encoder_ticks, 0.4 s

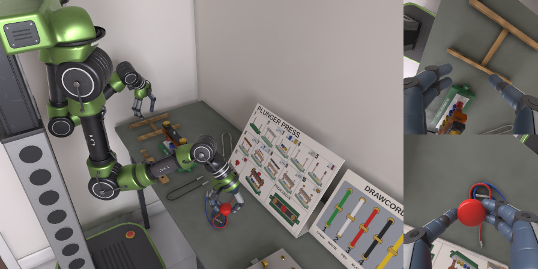R joints 32 -8 126 -15 -80 -160, 379 -442 862, 0 -1 -100, -58 81 -1, 33, tips 0 -25 145, 12 25 146, -12 25 146. L joints -11 -18 143 -22 -91 -152, 364 208 911, 0 0 -100, 91 41 0, 54, tips 0 36 145, 12 -36 146, -12 -36 146. Torso joints 594. Base. Camera -43 -1072 1679, 39 72 -57, 87 -50 -4
2414,1952,3484,1883,1140,227,33,0,-25,145,12,25,146,-12,25,146,1925,1845,3677,1801,1018,315,54,0,36,145,12,-36,146,-12,-36,146,594,0,0,2048

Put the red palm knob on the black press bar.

2203,1905,3608,1860,1050,242,18,0,-10,141,12,10,142,-12,12,143,1926,1845,3677,1802,1018,315,54,0,36,145,12,-36,147,-12,-36,146,594,0,0,2048
